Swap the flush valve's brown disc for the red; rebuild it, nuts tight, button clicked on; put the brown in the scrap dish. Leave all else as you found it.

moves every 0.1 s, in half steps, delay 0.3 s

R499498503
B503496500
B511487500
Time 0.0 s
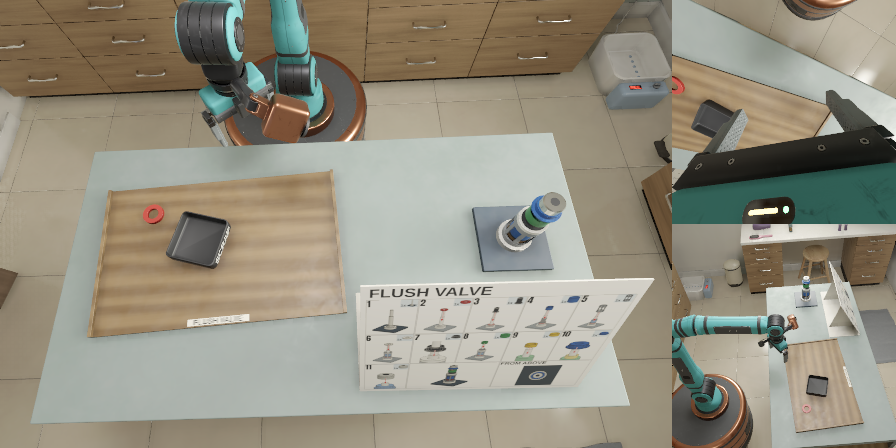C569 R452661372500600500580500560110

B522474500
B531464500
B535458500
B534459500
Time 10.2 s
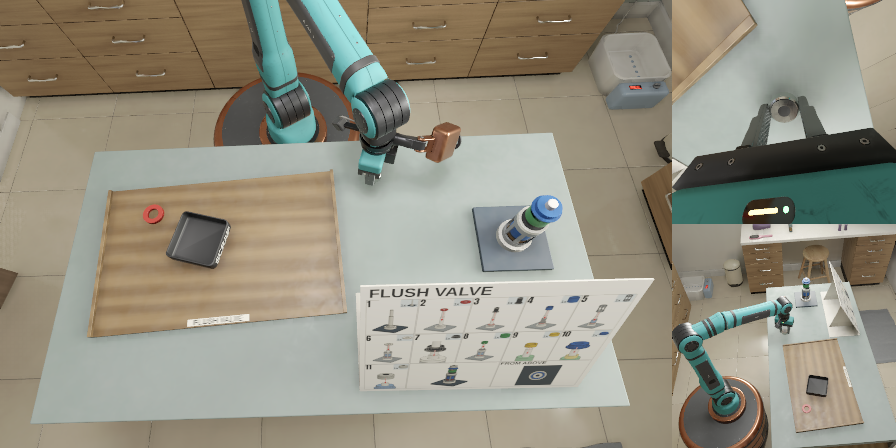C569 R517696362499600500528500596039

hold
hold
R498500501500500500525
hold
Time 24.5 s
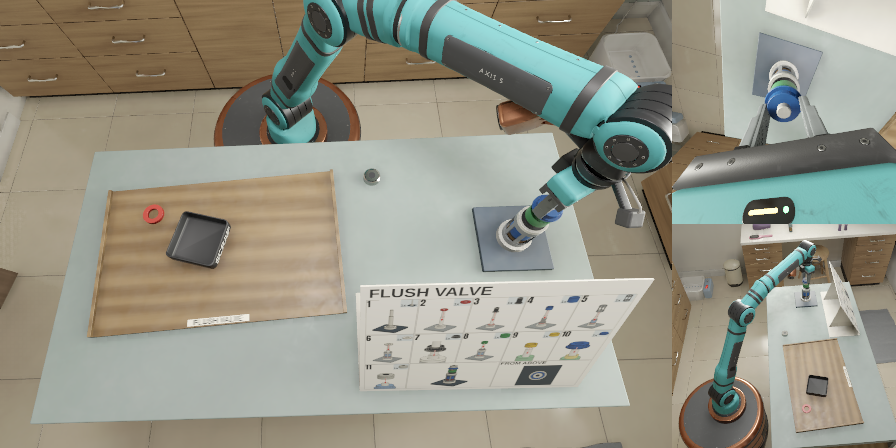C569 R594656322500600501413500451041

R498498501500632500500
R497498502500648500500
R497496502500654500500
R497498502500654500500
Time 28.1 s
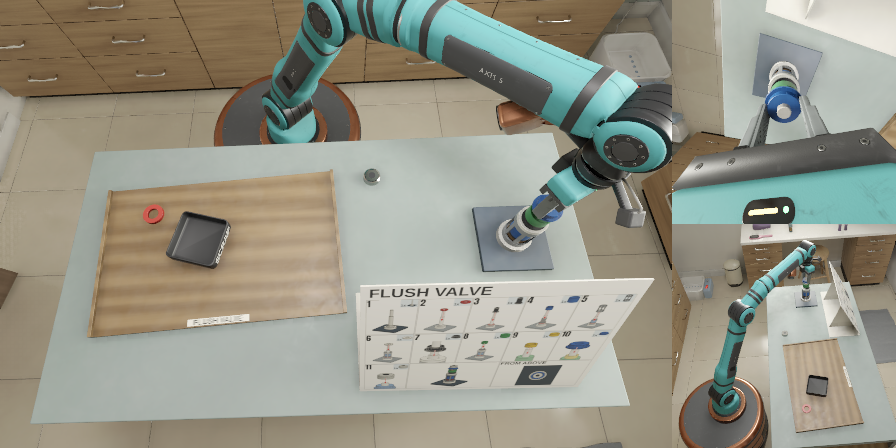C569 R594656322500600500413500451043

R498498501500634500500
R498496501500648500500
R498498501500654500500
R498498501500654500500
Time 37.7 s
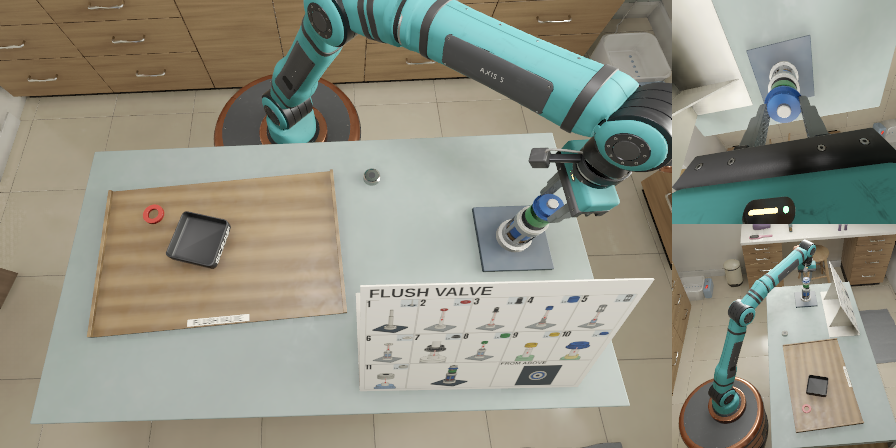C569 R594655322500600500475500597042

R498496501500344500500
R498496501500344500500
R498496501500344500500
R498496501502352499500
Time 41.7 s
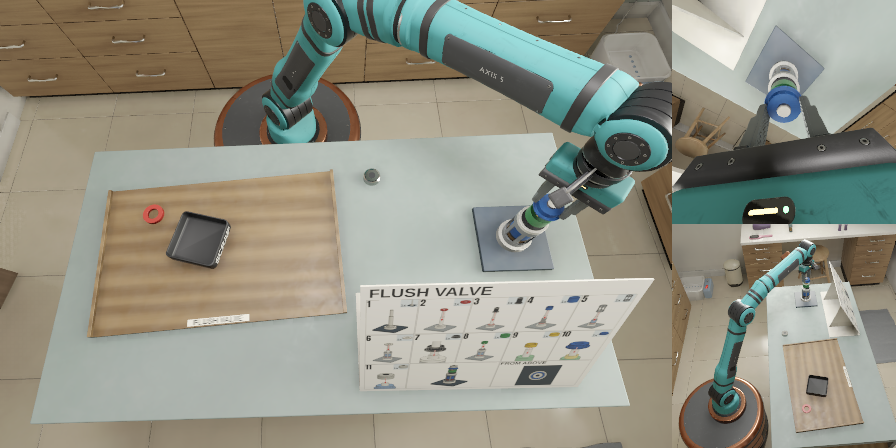C569 R594655322500600500412500547042

R498496501500390500500
R498496501500436500500
hold
hold
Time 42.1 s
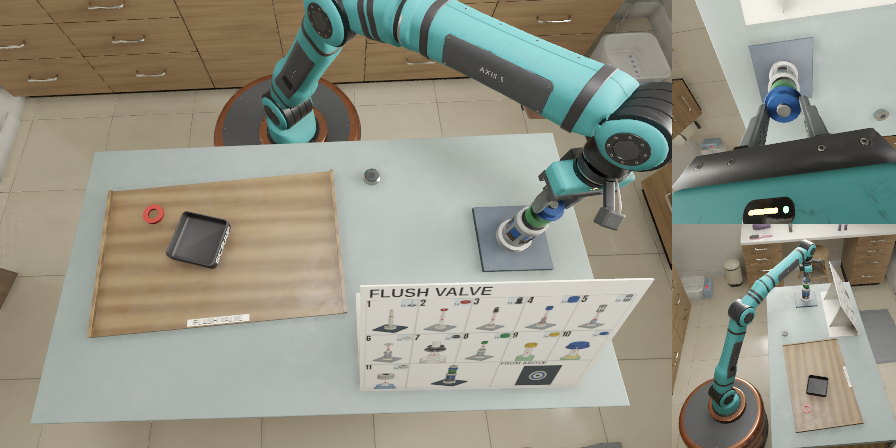C569 R594655322500600500405500468042

hold
hold
R498496501500546500517
R498496501500592500500
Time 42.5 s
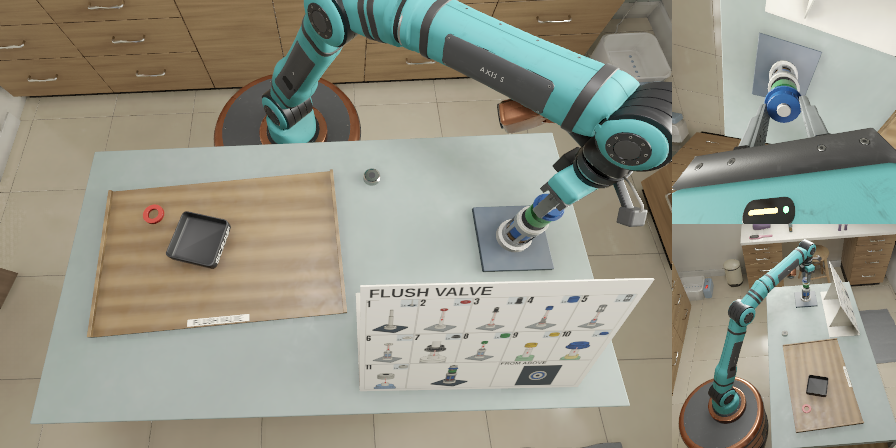C569 R594655322500600500413500451042

R498496501500632500500
R498498501500648500500
R498498501499652498500
R497498499499654498500
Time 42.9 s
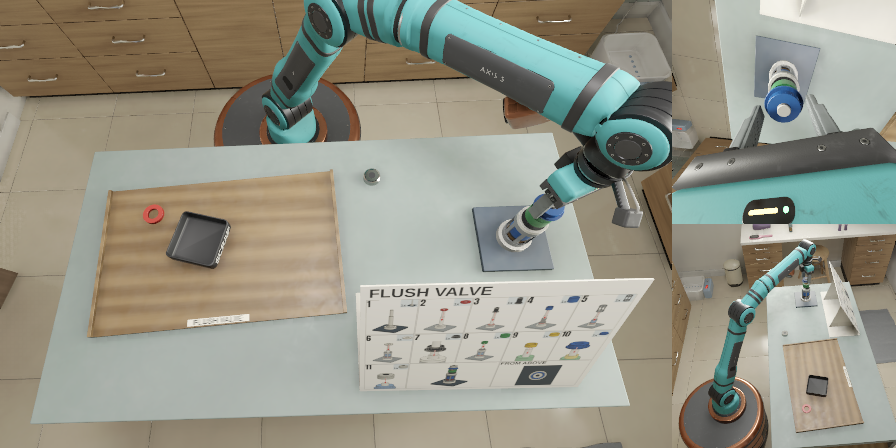C569 R594655322499600500403499475059

R497498502499654498500
R497496502499656498500
R497498502499656498500
R498496501499656498500
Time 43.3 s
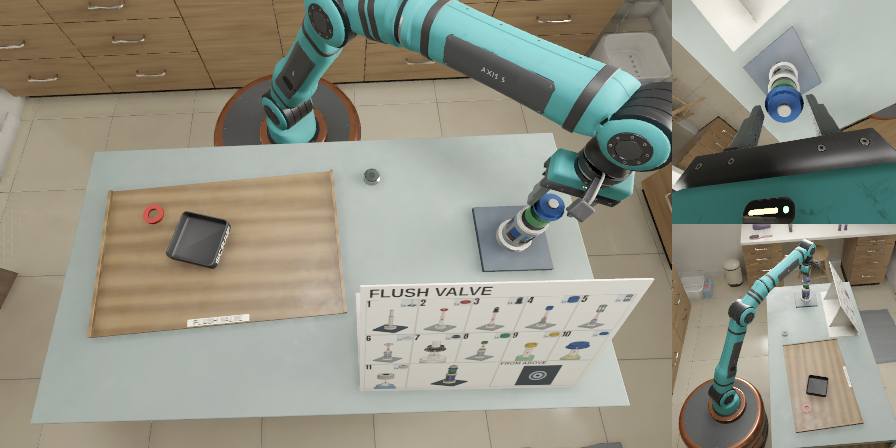C569 R594655322499600500415499553059

R498498501500654500500
R498498501500654500500
R498498501500654500500
R498496501497648499500
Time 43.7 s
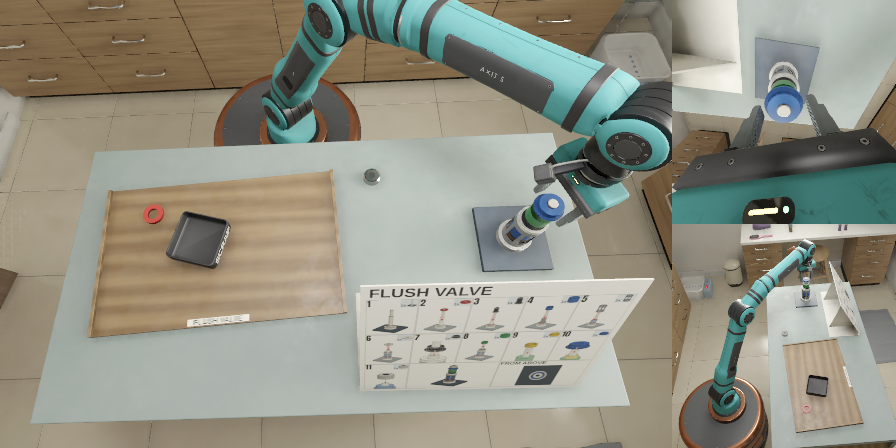C569 R594655322500600500483500598059

R497496502497610499500
R497496502497556499472
R497498502500482500500
R498498501500420500500
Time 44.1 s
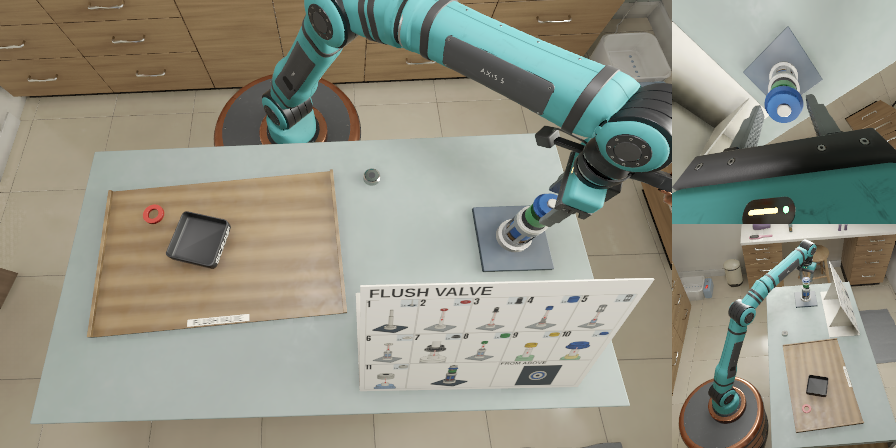C569 R594655322500600501559500580059

R498498501500380500500
R498498501500360500500
R498498501500354500500
R498498501500360500500
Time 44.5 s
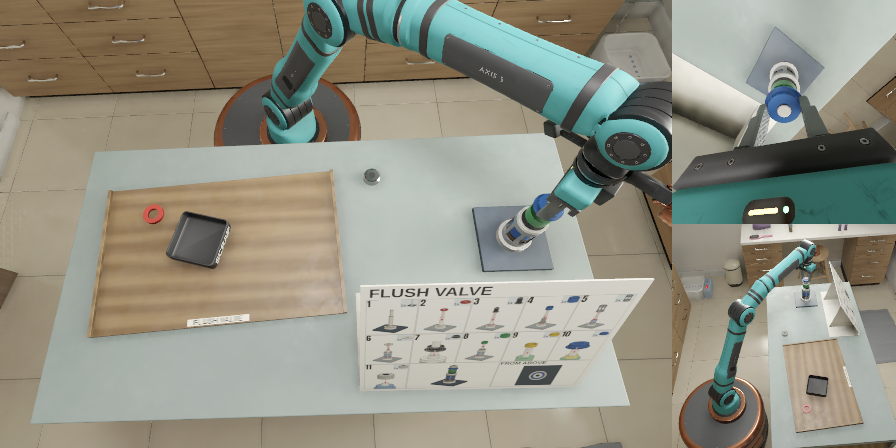C569 R594655322500600500554500584042

R498498501500396500500
hold
hold
hold
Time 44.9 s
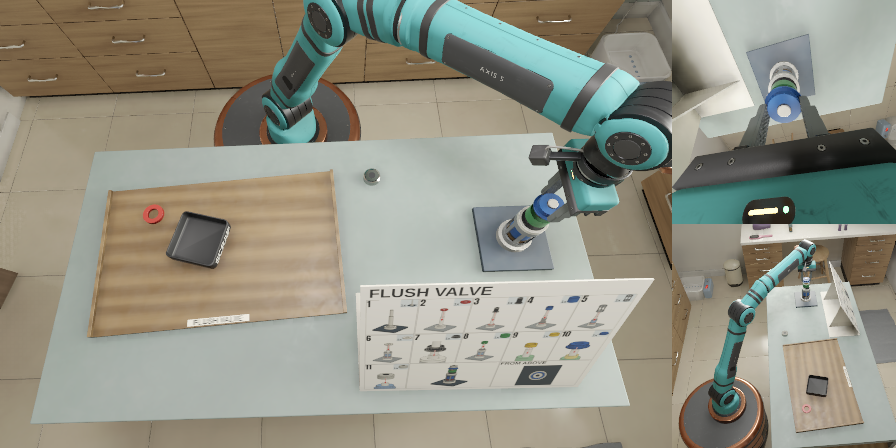C569 R594655322500600500482500598042

hold
hold
R498498501500538500518
R498498501500572500500
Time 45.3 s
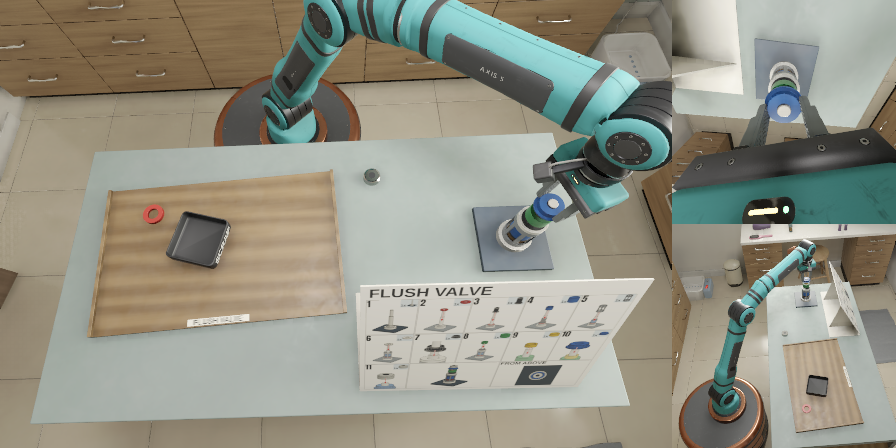C569 R594655322500600500465500594042

R498498501500574500500
R497496502500544500471
R497494502499484498500
R497494502499432498500
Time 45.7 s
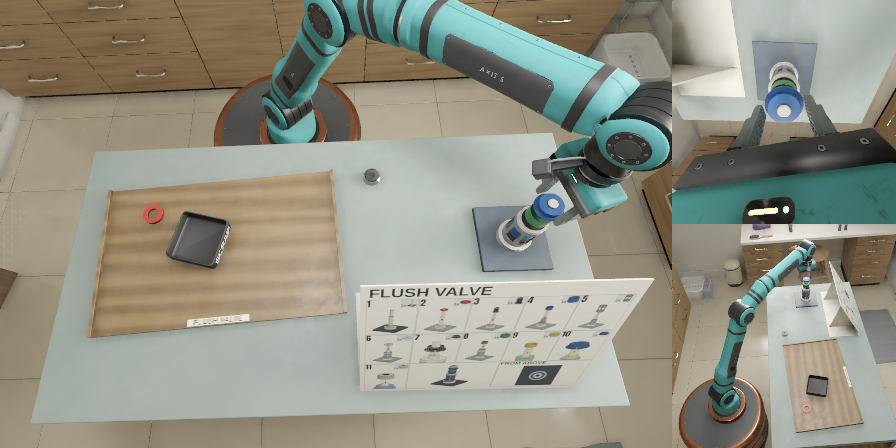C569 R594655322500600500484500599060

R498492501499396498500
R498492501500380500500
R498492501500376500500
R498492501500374500500
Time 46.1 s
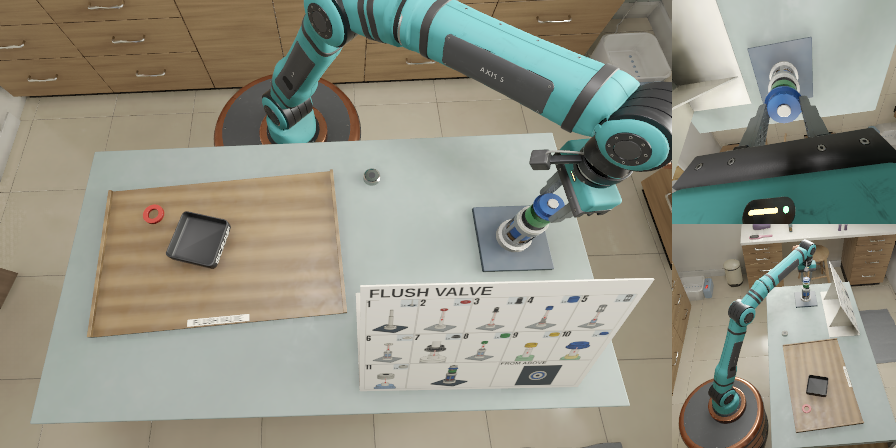C569 R594655322500600500478500598043

R498492501502374499500
R498492501502374499500
R498492501502374499500
R497492502500380500500
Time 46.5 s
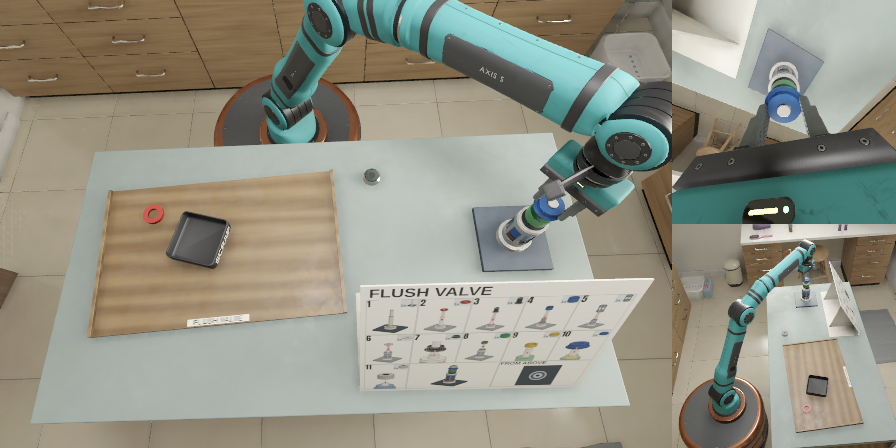C569 R594655322500600500423500563042

R497496499500412500500
hold
R498498501500478500500
hold
